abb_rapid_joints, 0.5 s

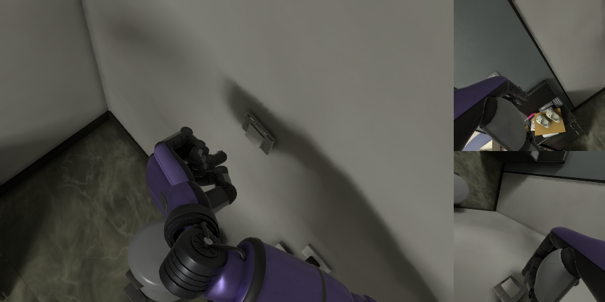R joints 81 105 -45 134 66 -89 -28, 481 -832 1284, 13 -88 -46, 87 32 -38, 0, tips 37 77 140, 30 83 218, 11 76 130, -17 70 116, -39 68 105. L joints 126 10 -81 93 85 -99 82, 660 -72 1357, 0 0 -100, -100 0 0, 168, tips 26 19 216, 37 -182 218, 7 -183 219, -22 -184 213, -49 -181 180. Torso joints 440. Camera 210 -501 2485, 21 -28 -94, -65 -76 8
T_ROB_R: MoveAbsJ [81.1,105.3,-45.3,133.7,65.5,-89.5,-27.6], vmax, fine, tool0;
T_ROB_R: g_MoveTo 0.0;
T_ROB_R: Set_thumb [37.2,77.0,140.5];
T_ROB_R: Set_index [30.4,83.1,217.8];
T_ROB_R: Set_middle [10.8,76.0,130.2];
T_ROB_R: Set_ring [-17.2,70.4,115.6];
T_ROB_R: Set_little [-38.7,67.7,104.7];
T_ROB_L: MoveAbsJ [125.9,9.6,-80.8,92.8,85.4,-98.6,82.4], vmax, fine, tool0;
T_ROB_L: g_MoveTo 168.0;
T_ROB_L: Set_thumb [26.4,18.6,216.2];
T_ROB_L: Set_index [36.8,-182.4,218.3];
T_ROB_L: Set_middle [7.0,-183.0,219.2];
T_ROB_L: Set_ring [-21.9,-183.9,212.8];
T_ROB_L: Set_little [-49.0,-180.8,180.0];
Set_torso [440.4];

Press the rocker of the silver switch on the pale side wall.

T_ROB_R: MoveAbsJ [80.4,101.1,-42.2,135.0,65.6,-95.5,-25.2], vmax, fine, tool0;
T_ROB_R: Set_thumb [37.1,77.1,140.5];
T_ROB_R: Set_index [30.4,83.8,218.1];
T_ROB_R: Set_middle [10.6,76.2,130.4];
T_ROB_R: Set_ring [-17.3,70.4,116.0];
T_ROB_R: Set_little [-38.7,67.7,104.6];
